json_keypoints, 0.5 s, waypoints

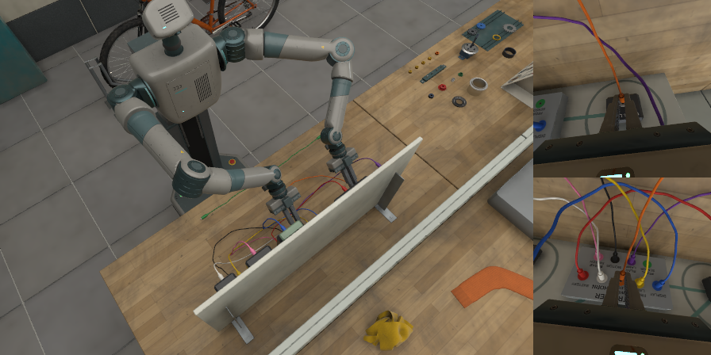R 740 41 971, 71 0 -71, 0 100 0, 12. L 740 362 940, 71 0 -71, 0 100 0, 12. Base. Camera 1093 -351 2341, -39 28 -88, 62 79 -3
{"right": {"points": [655.5, 41.3, 1055.4, 740.3, 25.0, 970.7, 740.4, 56.6, 970.6]}, "left": {"points": [655.2, 361.8, 1024.9, 740.0, 377.7, 940.0, 740.0, 346.0, 940.0]}, "base": [0.0, 0.0, 0.000]}

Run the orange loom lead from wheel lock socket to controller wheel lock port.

{"right": {"points": [674.8, 40.8, 1056.0, 759.6, 30.3, 971.2, 759.6, 50.3, 971.1]}, "left": {"points": [674.4, 360.2, 1025.3, 759.2, 370.3, 940.4, 759.2, 350.3, 940.4]}, "base": [0.3, 0.0, 0.000]}
